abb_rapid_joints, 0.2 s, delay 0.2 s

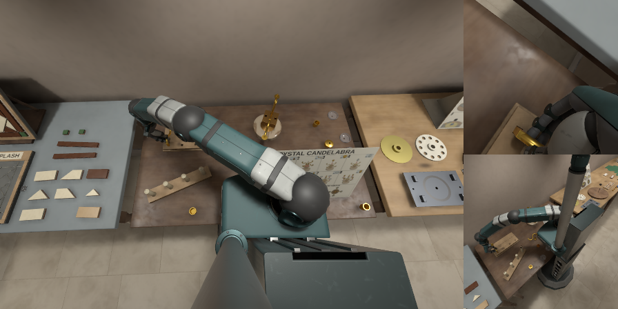R joints -56 81 44 55 -27, 407 509 64, -7 -60 -80, 9 79 -60, 7, tips 15 35 124, 24 57 125, 7 57 125. Torso joints 733. Base. Head 0 69. Camera -4 173 898, 36 0 -93, 0 -100 0
MoveAbsJ [-55.9,81.1,43.9,54.9,-27.4], vmax, fine, tool0;
g_MoveTo 7.1;
Set_thumb [15.3,35.1,123.7];
Set_index [24.1,57.0,125.1];
Set_middle [6.9,57.4,124.9];
Set_torso [732.9];
Set_base [0.0,0.0,0.0];
Set_head [0.0,68.7];

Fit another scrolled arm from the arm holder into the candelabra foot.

MoveAbsJ [-55.9,80.7,44.2,55.1,-27.4], vmax, fine, tool0;
g_MoveTo 0.0;
Set_thumb [17.3,51.1,117.5];
Set_index [22.2,48.1,121.7];
Set_middle [6.2,48.9,121.1];
Set_head [0.0,68.6];
